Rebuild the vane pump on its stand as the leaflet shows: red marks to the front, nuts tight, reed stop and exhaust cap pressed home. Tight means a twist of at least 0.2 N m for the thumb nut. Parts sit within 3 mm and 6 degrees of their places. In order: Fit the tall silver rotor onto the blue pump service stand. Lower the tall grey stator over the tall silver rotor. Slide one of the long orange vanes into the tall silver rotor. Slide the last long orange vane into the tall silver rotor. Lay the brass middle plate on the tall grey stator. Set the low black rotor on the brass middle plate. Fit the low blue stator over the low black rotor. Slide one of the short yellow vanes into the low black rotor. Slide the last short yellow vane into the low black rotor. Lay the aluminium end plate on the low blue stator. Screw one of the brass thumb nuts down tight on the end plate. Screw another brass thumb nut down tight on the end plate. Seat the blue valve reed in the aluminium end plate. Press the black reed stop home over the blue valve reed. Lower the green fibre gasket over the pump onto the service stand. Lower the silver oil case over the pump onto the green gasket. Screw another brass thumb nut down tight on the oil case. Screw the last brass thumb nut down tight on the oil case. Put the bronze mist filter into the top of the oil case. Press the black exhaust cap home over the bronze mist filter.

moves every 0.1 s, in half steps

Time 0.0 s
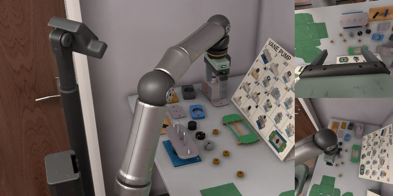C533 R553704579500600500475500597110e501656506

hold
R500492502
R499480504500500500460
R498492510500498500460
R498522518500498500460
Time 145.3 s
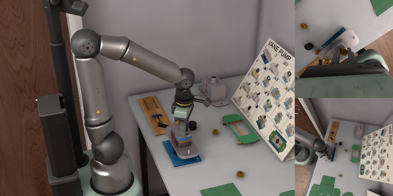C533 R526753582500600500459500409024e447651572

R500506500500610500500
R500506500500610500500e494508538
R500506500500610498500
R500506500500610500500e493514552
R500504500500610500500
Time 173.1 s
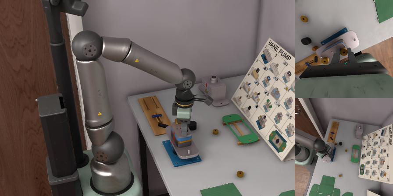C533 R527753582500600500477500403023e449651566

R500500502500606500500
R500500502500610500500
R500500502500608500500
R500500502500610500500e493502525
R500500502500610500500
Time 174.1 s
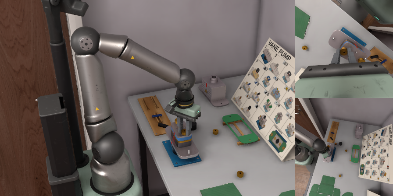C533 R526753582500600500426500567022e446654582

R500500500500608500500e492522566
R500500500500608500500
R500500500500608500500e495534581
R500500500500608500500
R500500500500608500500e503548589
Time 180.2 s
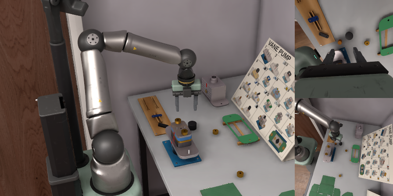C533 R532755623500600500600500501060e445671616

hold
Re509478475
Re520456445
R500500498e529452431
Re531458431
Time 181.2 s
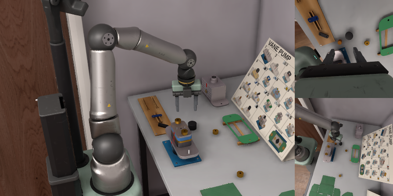C533 R532755623500600500600500501060e458655589

Re530488457
Re527490463
Re523492470
Re520494474
hold
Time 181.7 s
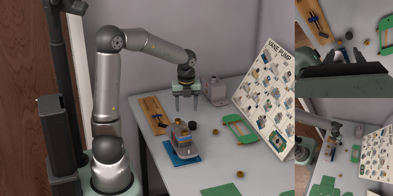C533 R532755623500600500600500501060e465653580

hold
hold
R498486502
R494472507
R480476518500498500500e486498491
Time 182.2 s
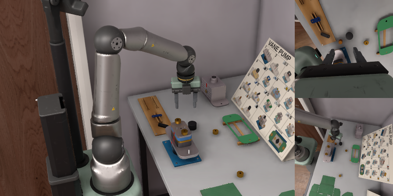C533 R530751624500600500600500501060e465652577

R463490531500496500500e480500500
R447506548500492500500e475502513
R437520556500488500500
R430530560500486500500
R430536558500486500500e469510540
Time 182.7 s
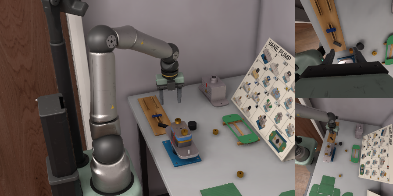C533 R514755638500600500599500511060e459653581

R436542558500486500500
R441546553500486500500
R455550537500490500500e469520550
R470550526502494500500
R482542517502496500500
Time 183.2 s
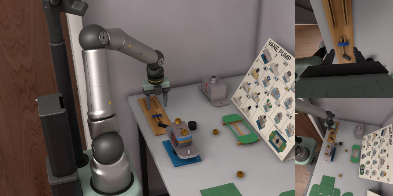C533 R502769650500600500598500520060e450658595

R492530507
R498516502
hold
hold
hold
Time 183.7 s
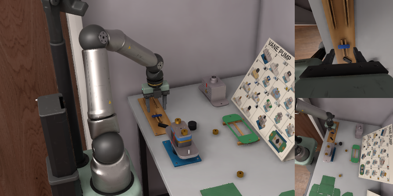C533 R501771650500600500598500521060e450659598

R500514500e493508515
R500526500e485516530
R500530502
R500528500500502500500
R500524500
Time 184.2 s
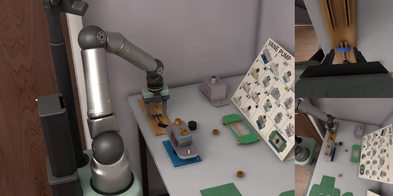C533 R501778650500600500598500520060e448662604

R500518500
R500510500
hold
hold
R500500500500500500460
R500500500500500500460
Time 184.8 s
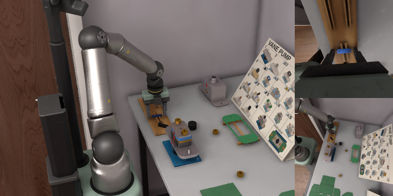C533 R501780650500600500598500520049e448663606

R500500500500500500460
R500500500500500500490
R500496500500500500490
R500482500500500500490
R500466498
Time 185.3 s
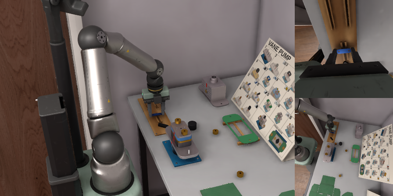C533 R501777650500600500598500520045e447663604

R503450495
R505440487e507476450
R509440475e515472442
R514444462500498500500
R519448449
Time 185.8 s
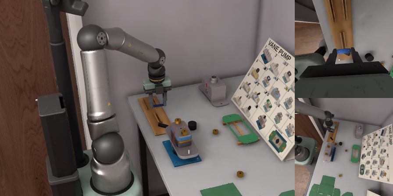C533 R504762643500600501598499521045e449656590

R524452438498498500500
R528456426498496502500e551474398
R532462419
R536468412500498500500e598494349
R536472408500496500500e588510349
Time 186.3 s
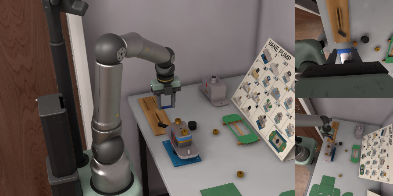C533 R512751621500600501597500523045e467650558

R537472406
R535476407498498500500
R534482409
R533490415498498500500
R527500432
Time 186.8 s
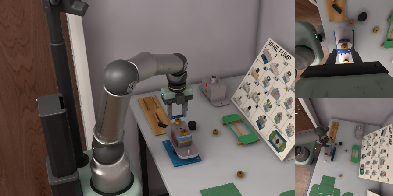C533 R522746597500600501597500525045e476657526

R519510449
R511520470
R505524487
R500516498
hold
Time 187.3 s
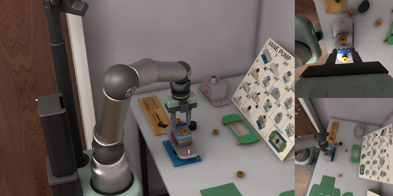C533 R524751591500600500597500526045e476658522

hold
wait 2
R500504500
R500508500
R500510500
R500510500
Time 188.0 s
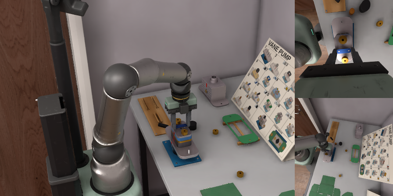C533 R524752591500600500597500526045e476658523

R500512500
R500512500
hold
hold
R500500500500500500515
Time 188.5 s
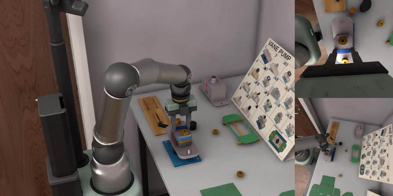C533 R524754591500600500597500526045e476658524

hold
hold
hold
R500498500
R500480502
R499460504500496500500
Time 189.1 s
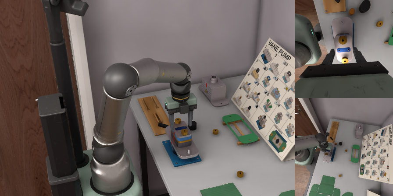C533 R524751591500600500597500526060e476658523

R496452509500486500500
R492452517500472500500
R487462530500456500500
R483478541500444500500
R480494553500428500500
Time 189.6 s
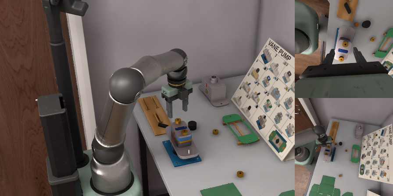C533 R520741599501600500579500561060e480660520

R477510558500414502500
R474522562500406500500e574516528
R474528562500402500500e579522532
R475532558500402500500e580526538
R477538558500402500500e581530542
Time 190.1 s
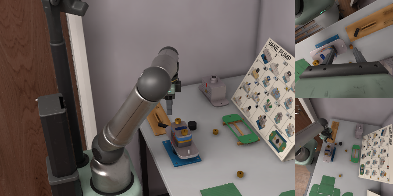C533 R514748616500600500499500600060e500665528

R477542557500402500500e584536547
R478546553500402500500e583542551
R479550549500404500500e579548552
R482556543502408500500e575554551
R485562533502426500500e562550546
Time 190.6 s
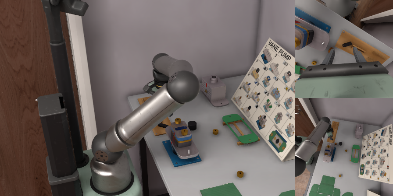C533 R508763630500600500421500561060e523678543

R489560522500450500500e542540540
R493548513500474500500
R499534506500490500500
R500518500
R500506500
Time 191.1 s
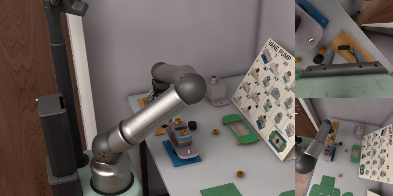C533 R507773632500600499411500545060e529684550

hold
hold
R500514500
R500526500
R500530500
R500528500
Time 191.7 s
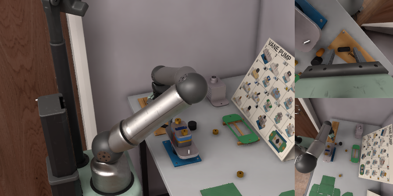C533 R507777632500600499411500546060e530685552

R500524500e511512506
R500518500
R500510500
R500504500
hold
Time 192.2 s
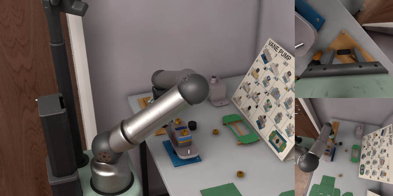C533 R507782632500600499411500546060e532687553

hold
R500500500502500500460
R500500500502500500460
R500500500500500500460
R500500500500500500490
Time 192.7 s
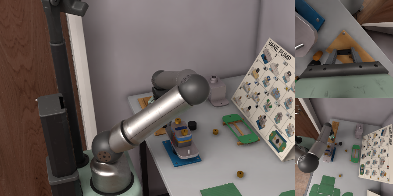C533 R507782632500600500411500546045e532687553

R500496500500500500490
R500482500500500500490
R500466500
R501448496500496500500
R504434491500492500500e486488468
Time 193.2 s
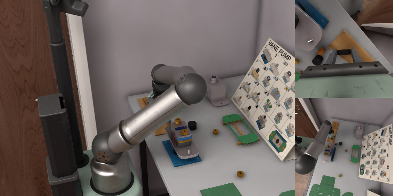C533 R507772631500600501410500544045e529684550

R508428481500484500500e491496457
R512432472498476500500e494502452
R516438463498472500500e495508446
R520442455500468500500e497516438
R522446445500466500500e498524432
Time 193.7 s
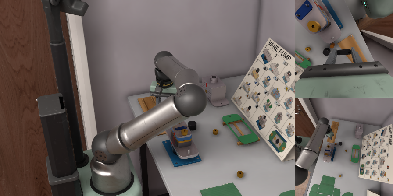C533 R511754622500600501402500520045e528685535

R526454438498466500500e498530432
R527462434498466502500e499536430
R527466430498466502500e497540430
R530470429498468500500e496544432
R530476429498468500500
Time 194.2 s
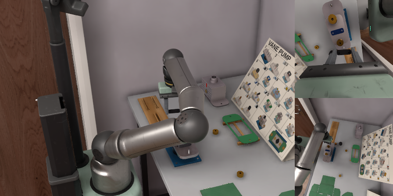C533 R519744603500600500401500488045e527696515

R529488433498472500500e485534439
R525500442500480500500e467512444
R518516457500488500500e471508455
R512528472
R507530487498498500500
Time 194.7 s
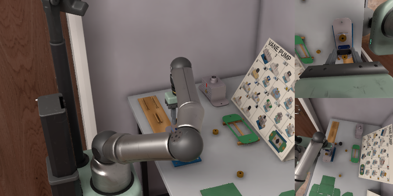C533 R524747590500600500403500475045e521702501

R501526494
R500516500
R500506500
hold
hold
R500502500
